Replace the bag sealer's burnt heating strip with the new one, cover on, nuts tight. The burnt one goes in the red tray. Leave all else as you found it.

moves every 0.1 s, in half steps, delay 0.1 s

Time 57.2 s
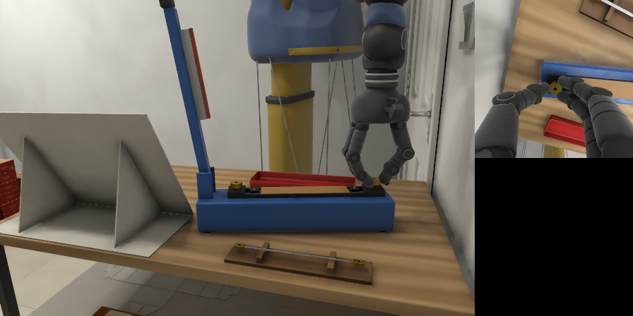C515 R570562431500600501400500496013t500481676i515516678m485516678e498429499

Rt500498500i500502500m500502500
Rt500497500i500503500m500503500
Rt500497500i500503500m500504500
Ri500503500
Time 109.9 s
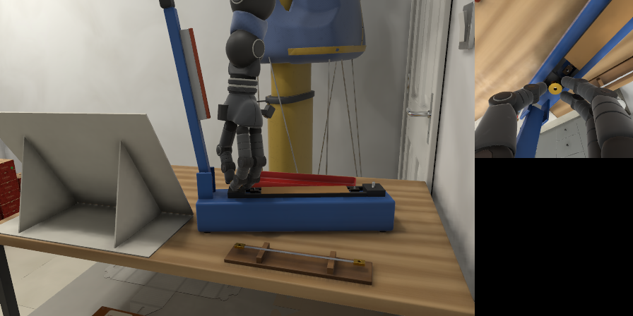C515 R498562436489599494544500410025t500476677i515523677m485523678e482396514

R503496500500592500500t500504500i500497500m500496500
R501496501500584500500t500505500
R503498503500570500500t500505500i500496500m500496500
R500496503500546500500t500505500i500496500m500496500
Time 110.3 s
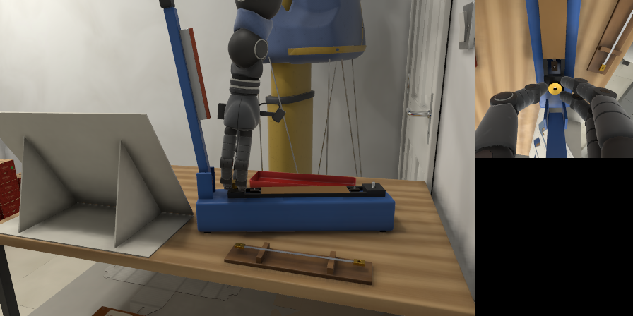C515 R499562436488599502479500402020t500478677i515521678m485521678e482402512

R499496501500522500500t500499500i500501500m500499500
R499496501500504500500t500505498i500499500m500497499
R500496503500488500500t500509497i500496499m500494498
R499496504499460501500t500508497m500496498
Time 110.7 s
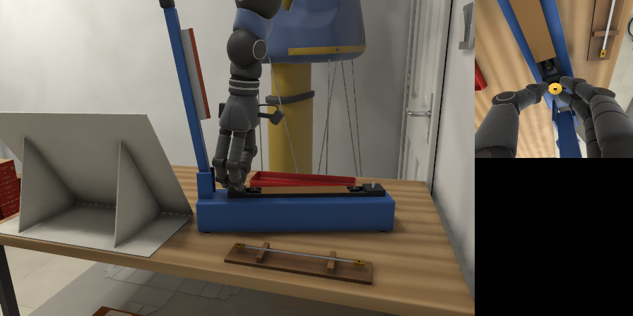C515 R499562436489599505458500409018t500479677i515520678m485519678e482403512

R499496504499436501500t500508497m500495498
R499496504500420500500t500509496i500495498m500495498e499498501
R497496503500412500500t500510496i500494498m500494498
R497496503500410500500t500510496i500493498m500493498
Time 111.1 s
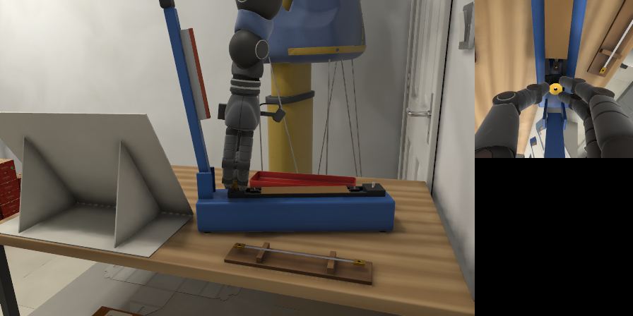C515 R498562436488599500500500400015t500481676i515519678m485518677e481401513

R497496503500410500500t500511496i500494498m500493498
R497494503500418500500t500512496i500493498m500492498
R497494503500430500500t500509497i500495498m500494498
R499496501500454500500t500503499i500498499m500498499
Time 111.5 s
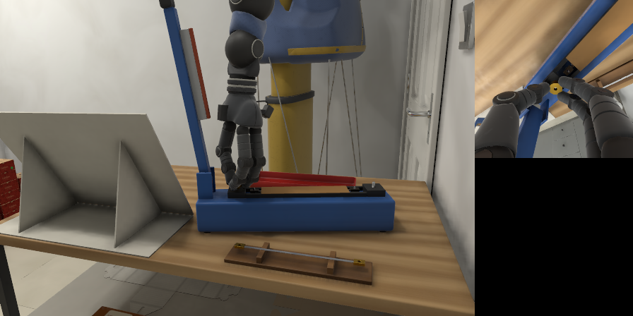C515 R498562436490599492561500421013t500482676i515518677m485517677e481395514

R500496503500476500500t500499500i500501500m500501500
Rt500498500i500502500m500503500
R500496503t500497500i500503500m500504500
Ri500503500
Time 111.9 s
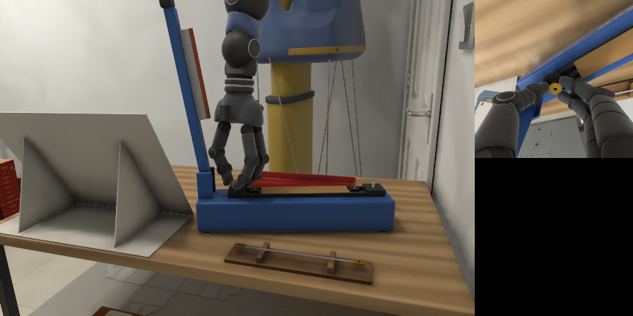C515 R498562436492599491578500437016t500480677i515519677m485519678e482393515

R500496503
Rt500498500
Rt500498500i500501500m500501500
Rm500502501
Rt500499500i500501501
hold
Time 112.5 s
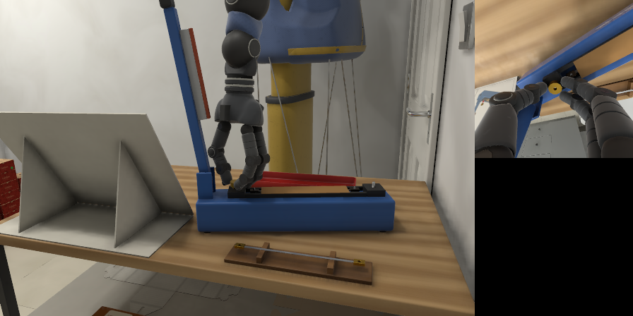C515 R498562436492599491577500437025t500476677i515523678m485523678e482393515

hold
R500496503500534500500
R503496503499570499500
R503496503497588500500
R503496503500592500500
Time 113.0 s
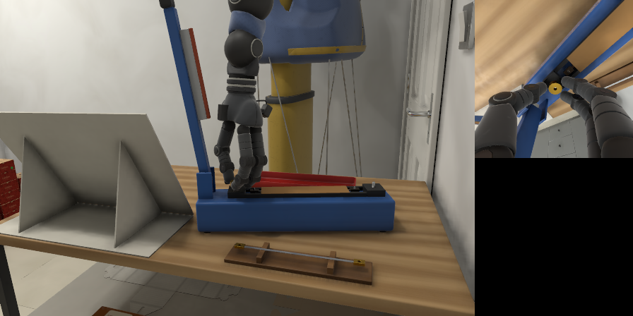C515 R498562436490599493559500419025t500476677i515523678m485523678e481395514

R504498501500594500500
R503498500500592500500t500504500i500495500m500495500
R501496501500584500500t500505500i500494500m500494500
R501496501500570500500t500505500i500494500
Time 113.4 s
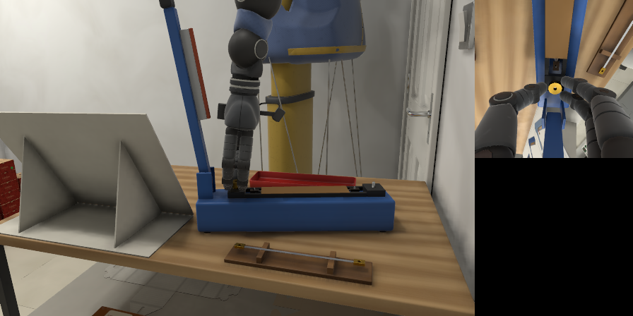C515 R499562436488599502485500401021t500477677i515521678m485521679e481401513

R501496501500546500500t500505500i500499500m500494500
R499496504500524500500t500503499i500498499m500497499
R499496504500504500500t500507497i500494498m500493497
R500496503500486500500t500511495i500490496m500491496
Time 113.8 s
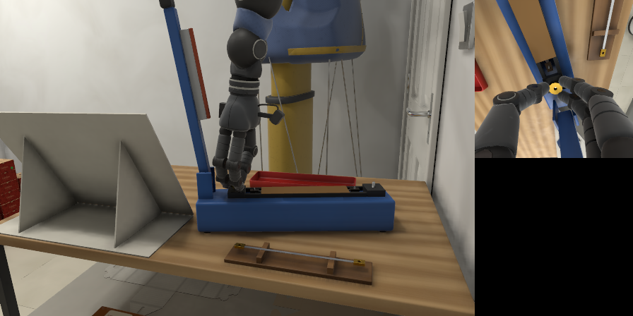C515 R499562436489599505456500410015t500481677i515518678m485518679e482404512

R500496503499460501500t500507497i500493497m500494497
R499496504499436501500
R497496506500420500500t500508497
R499496504500412500500t500509497i500493498m500494498
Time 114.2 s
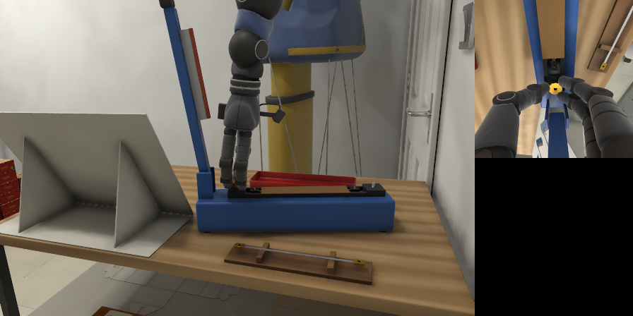C515 R499562436488599501490500400013t500481676i515517678m485517678e482402513

R499496504500408500500t500510496i500491497m500492497
R497494503500408500500t500511495e500488503
R497494503500418500500i500491497m500491497
R497496503500430500500t500509497i500493498m500494498
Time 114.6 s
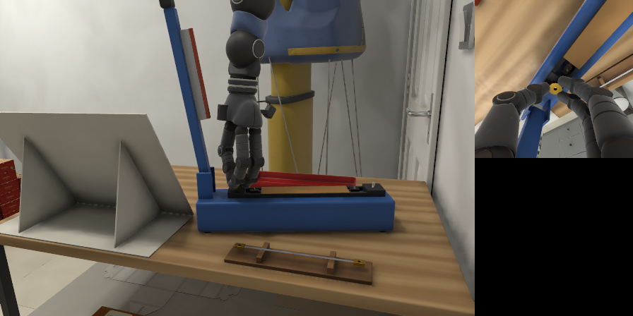C515 R498562436490599493555500417013t500481676i515517678m485516678e481396514

R499494504500454500500t500503499i500498499m500498499
R500494503500476500500t500499500i500501500m500501500
Rt500498500i500502500m500503500
Rt500497500i500503500m500504500
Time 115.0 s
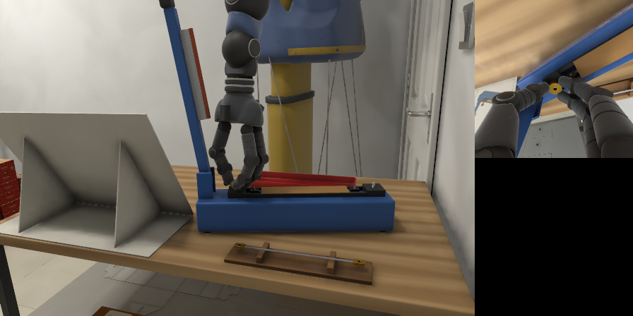C515 R498562436492599491578500437015t500480676i515518678m485517678e482393515

Rt500497500i500504500m500504500
hold
Ri500503500m500503500
R500498503500504500500t500499500
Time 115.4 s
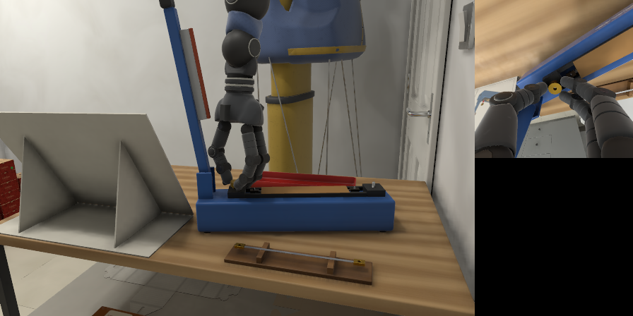C515 R498562436492599491577500437022t500477676i515522678m485521678e482393515

R500498503500534500500t500499500
R501496504499568501500
R503496503497586500500
R504496501499592499500
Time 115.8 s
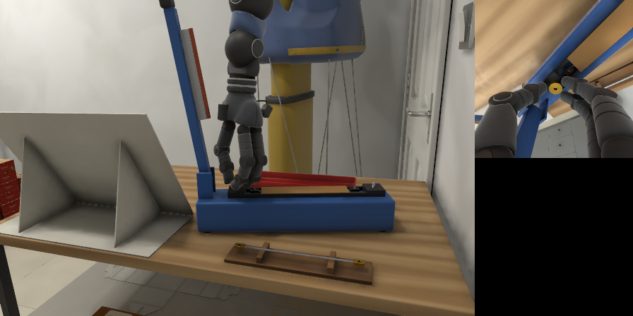C515 R498562436489599493552500414025t500476676i515523678m485523678e481395514

R501498501500594500500
R501498501500592500500t500504500i500496500m500496500
R503496500500584500500
R501496501500570500500t500505500i500496500m500496500
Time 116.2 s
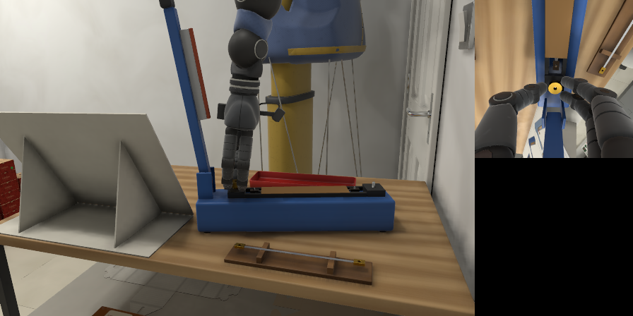C515 R498562436488599501485500401022t500477676i515521678m485522678e481401513

R501496501500546500500t500505500i500495500m500495500
R500496503500524500500t500499500i500500501
R500496503500504500500t500502499i500499499m500499499
R499498504500486500500t500507497i500495498m500496498
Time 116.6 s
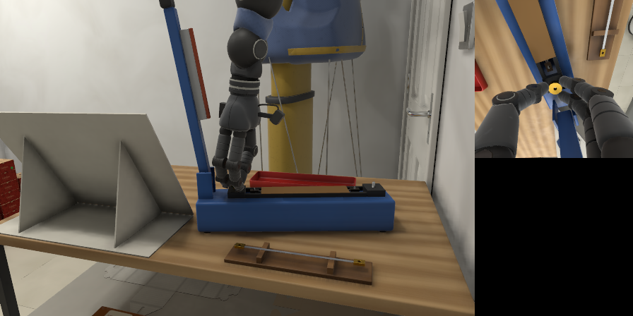C515 R499562436489599505456500410018t500478677i515519679m485519679e482404512

R499498504500460500500t500512496i500492497m500493497
R499496504500436500500t500509497i500493498m500494498
R499494504499420501500t500509497
R499494504500412500500t500510497i500493498m500494498
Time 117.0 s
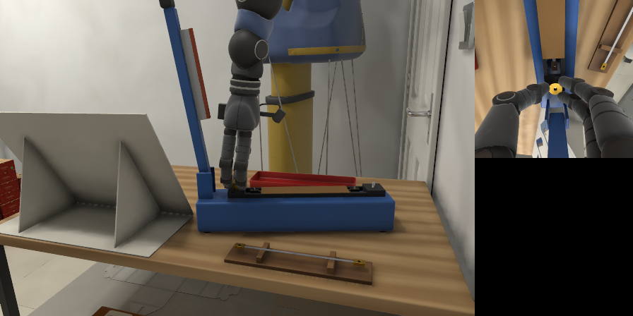C515 R499562436488599501490500400014t500481676i515518678m485518677e482402512

R496496504500408500500t500511496m500493498e500486503
R497496503500410500500i500492497m500492497
R497494503500418500500
R497496503500430500500t500508497i500494498m500494498
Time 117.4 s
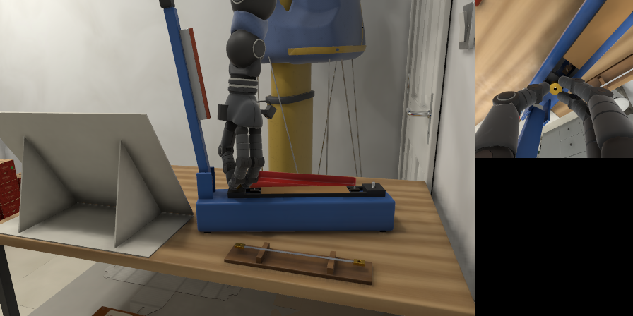C515 R498562436489599493555500416013t500481676i515517678m485517677e481396514

R499496501500452500500t500503499i500498499m500498499
R500494503500476500500t500499500i500501500m500501500
Rt500498500i500503500m500503500
R500496503499498499500t500497500i500504500m500504500
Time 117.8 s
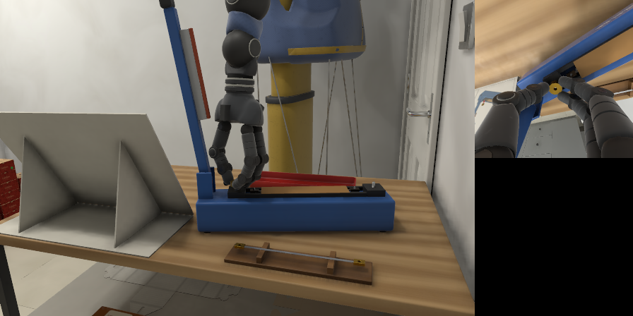C515 R498562436492599491577500437016t500480677i515518678m485518678e482393515

Rt500497500i500504500m500504500
Rm500502500
Rt500498500m500502500
Ri500501500
Rt500499500
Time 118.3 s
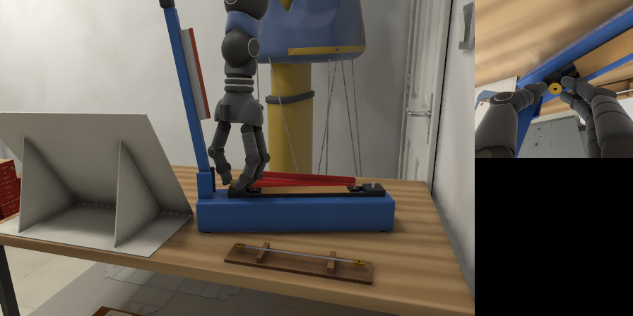C515 R498562436492599490578500437024t500476677i515523678m485523678e482392515

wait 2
R500496503500536500500
R501496501500572500500
R503498503500588500500
R503498503500594500500
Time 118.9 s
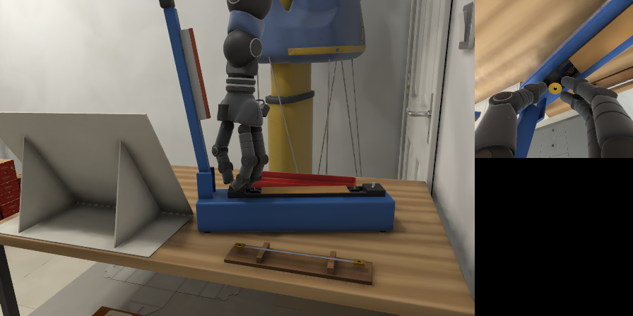C515 R498562436490599493558500419025t500476677i515523678m485523678e481395514

R504498501500596500500
R503496500500592500500t500504500i500496500m500497500
R501496501500584500500t500505500m500496500
R500496503499572501500t500505500i500496500
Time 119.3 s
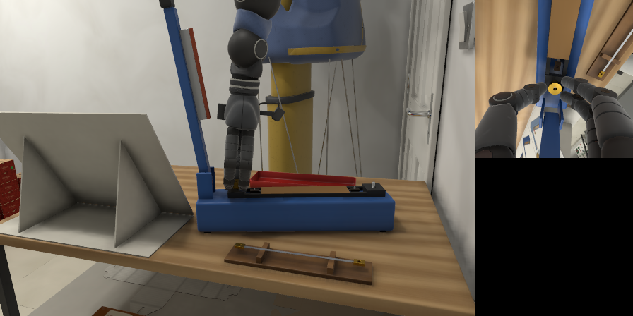C515 R498562436488599501492500400024t500476677i515522678m485523678e481401513

R501496501499548501500t500505500i500496500m500496500
R499496501500524500500t500500499i500496500m500496500
R500496503500504500500i500501500m500496500
R500496503500486500500t500499499m500496500
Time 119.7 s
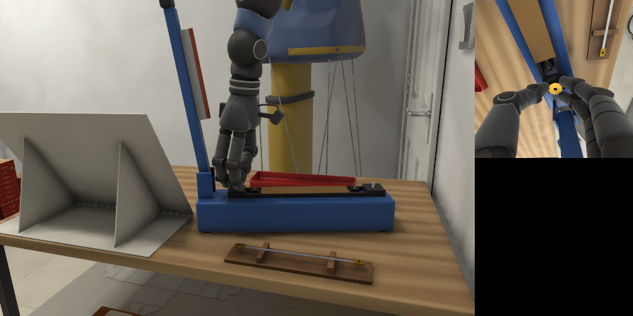C515 R499562436489599505455500411016t500480677i515518678m485518678e482404512

R499496504500460500500t500502500i500498500m500499500
R499496504500436500500t500506499i500494499m500497499
R499496504500418500500t500509497i500493498m500496498e500496500
R499498504500410500500t500510497i500493498m500495498
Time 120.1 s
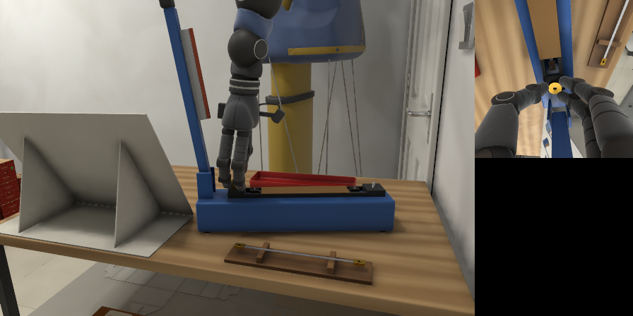C515 R498562436488599502481500402015t500479677i515518678m485516678e482402512

R497498506500406500500t500510496i500492497m500494497
R497496506500408500500t500511495i500492497m500494497
R497496503500416500500t500512495i500490496m500492497
R497496503500428500500t500509497i500493498m500494498
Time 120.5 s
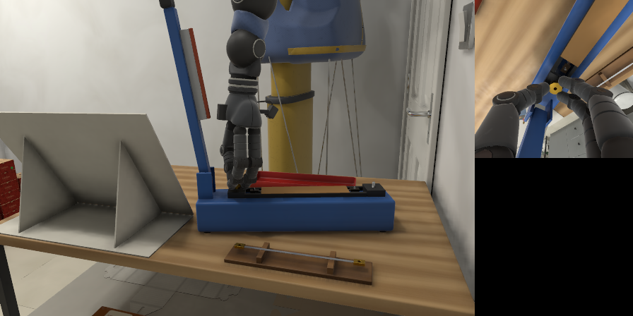C515 R498562436489599494548500412013t500481676i515517678m485516677e481396514

R499496504500454500500t500503499i500498499m500498499
R500496503500476500500t500499500i500501500m500501500
Rt500498500i500502500m500502500
Rt500497500i500503500m500504500
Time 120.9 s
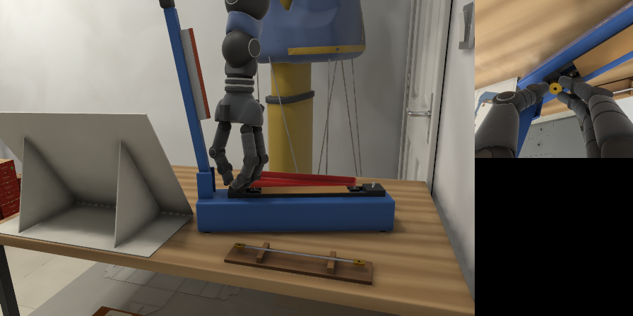C515 R498562436492599491577500436015t500480676i515518678m485517677e482393515

Rt500496500i500504500m500504500
Rm500504500
Rt500499500i500503500
R499496504499506501500m500502500
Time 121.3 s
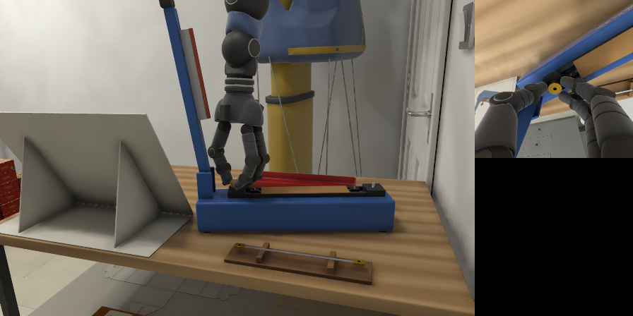C515 R498562436492599491577500437023t500476676i515522678m485521677e482393515

R500496503499536501500t500499500m500502501
R503496503499568499500t500499500
R504496501499586499500
R503498503500592500500
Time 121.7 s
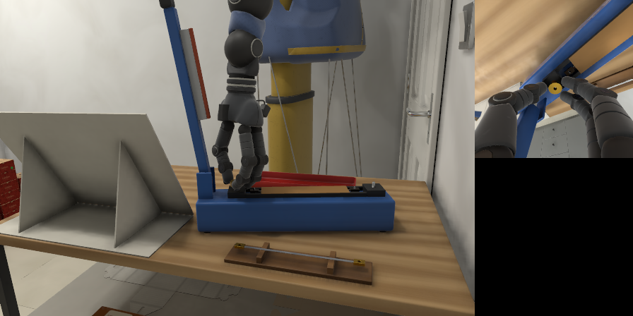C515 R498562436490599492558500419025t500475676i515523678m485523678e481395514

R501498501500594500500
R503496500500594500500t500504500i500496500m500495500
R503496500499586499500t500505500i500495500
R501498501500572500500i500495500m500494500
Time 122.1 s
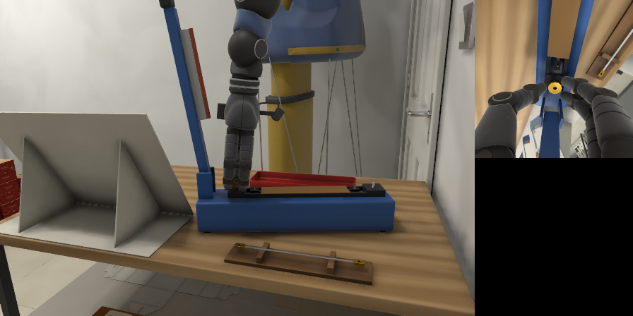C515 R498562436488599501491500400025t500476676i515523678m485523678e481401513

R500496503500546500500t500505500i500495500m500494500
R500496503500522500500t500499500i500499500m500498500
R500496503500504500500t500505498i500497499m500496498
R499496504500488500500t500509496i500494497m500493496
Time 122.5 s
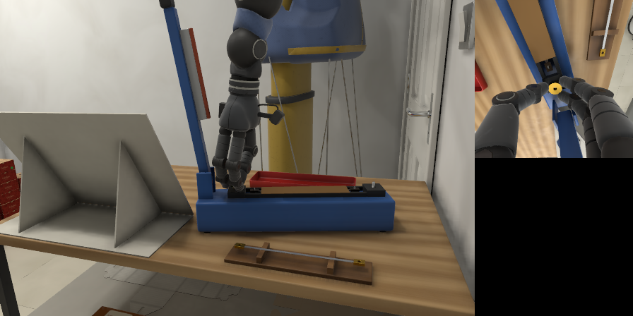C515 R499562436489599505455500410017t500479677i515519679m485518679e482404512

R500496506500460500500t500514495i500491497m500490496
R499496504500436500500t500512495
R499494504499420501500i500491497e500492503
R499494504499410501500t500511496
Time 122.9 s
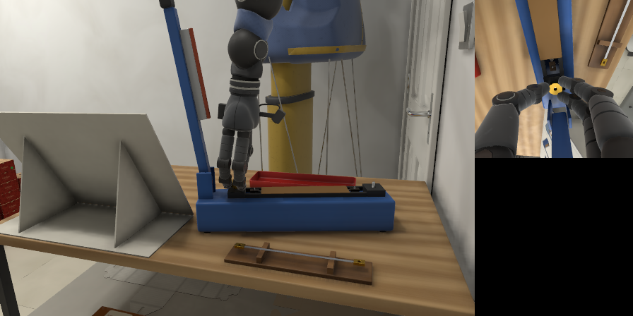C515 R498562436488599502481500402013t500481676i515517678m485517678e482402512

R496496504500406500500
R497494503500408500500
R497494503500416500500
R497496503500428500500t500508497i500494498m500494498
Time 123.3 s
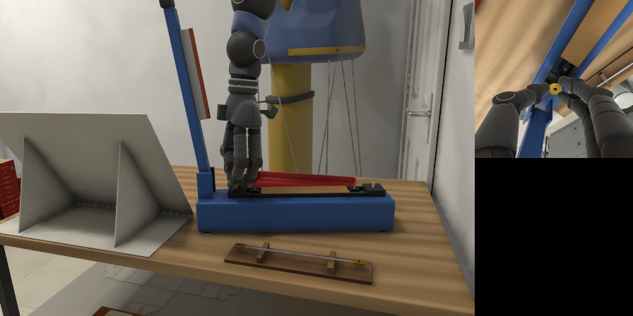C515 R498562436489599494548500412013t500481676i515517678m485517678e481396514

R497494503500454500500t500503499i500498499m500498499
R500494503500476500500t500499500i500501500m500501500
R500496503t500498500i500502500m500502500
Rt500497500i500503500m500504500
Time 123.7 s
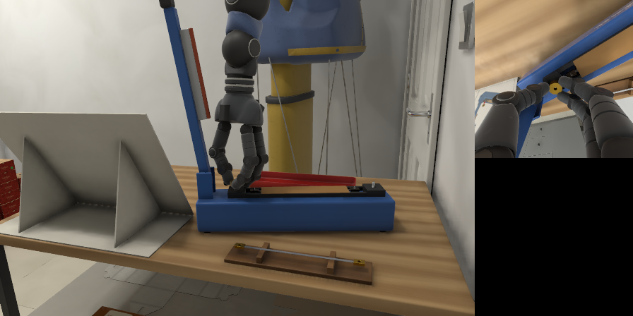C515 R498562436492599490577500436015t500480676i515518678m485517678e482392515

Rt500497500i500503500
Ri500503500m500503500
Rt500499500m500503500
Rt500499500i500502500
hold
